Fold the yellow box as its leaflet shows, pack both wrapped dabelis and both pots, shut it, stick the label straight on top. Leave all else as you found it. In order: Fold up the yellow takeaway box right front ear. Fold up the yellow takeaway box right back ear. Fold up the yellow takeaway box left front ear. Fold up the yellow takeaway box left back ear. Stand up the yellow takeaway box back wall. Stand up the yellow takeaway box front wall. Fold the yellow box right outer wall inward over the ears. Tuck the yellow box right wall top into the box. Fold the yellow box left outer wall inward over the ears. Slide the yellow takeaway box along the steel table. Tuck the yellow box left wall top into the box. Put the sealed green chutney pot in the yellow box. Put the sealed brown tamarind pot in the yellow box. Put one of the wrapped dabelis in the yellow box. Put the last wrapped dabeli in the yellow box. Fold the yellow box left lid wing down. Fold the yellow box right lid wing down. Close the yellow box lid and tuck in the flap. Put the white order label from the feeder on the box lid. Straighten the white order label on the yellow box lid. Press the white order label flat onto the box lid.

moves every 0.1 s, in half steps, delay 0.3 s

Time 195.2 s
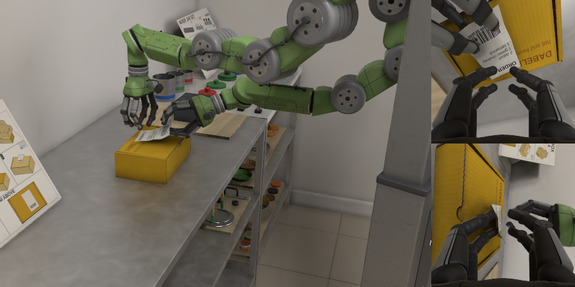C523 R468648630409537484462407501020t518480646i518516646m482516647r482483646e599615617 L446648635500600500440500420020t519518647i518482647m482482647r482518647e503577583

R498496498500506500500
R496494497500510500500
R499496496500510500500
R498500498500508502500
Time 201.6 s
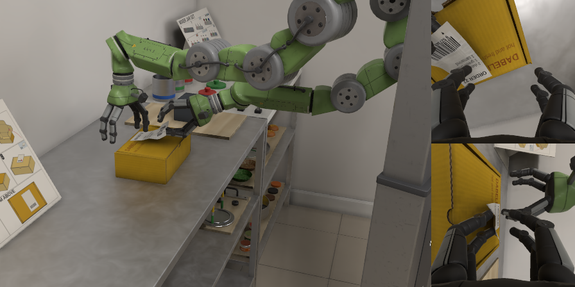C523 R465646631408537491463407504027t519476646i518518646m482520647r482478647e598614617 L438650620500600500436500423116t518565647i518434647m482434647r482566647e500582574

Lt500501499
Re498510502 L502502498e498510502
L502512498e498512502
L502524498
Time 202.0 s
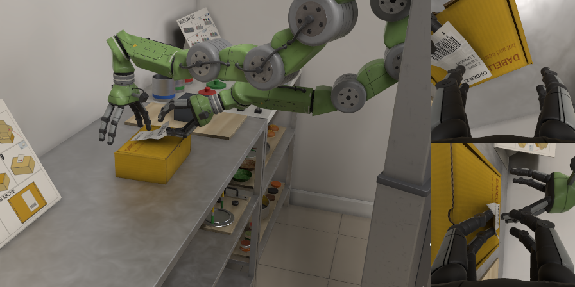C523 R466646631407537491463407504028t519476646i518519646m482520647r482478647e598614616 L438650620500600500436500423126t518574647i518426647m482426647r482574647e500582574

L502526500
L504526499
R500496498 L502520498
R498490500t500499500 L504518499
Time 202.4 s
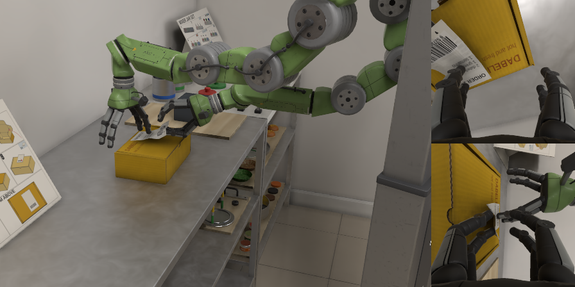C523 R465646631407537491463407504028t519476646i518519646m482520647r482478647e598616616 L438653620500600500436500423126t519574647i518426647m482426647r482574647e500584574

R496484499 L504514499
R496482499r500504499 Li500503501
R496484499
Li500505501
